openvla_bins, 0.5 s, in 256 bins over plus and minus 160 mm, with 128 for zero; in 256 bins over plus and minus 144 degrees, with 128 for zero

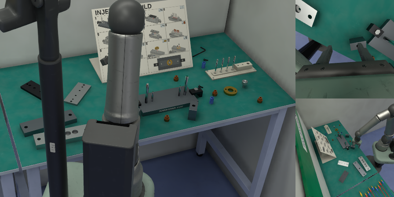R -89 18 1717, -7 79 60, 50 -49 71, 70. Base. Camera 1173, 7 -79 -61

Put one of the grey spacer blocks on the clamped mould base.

152 127 149 129 124 125 162 128 128 128
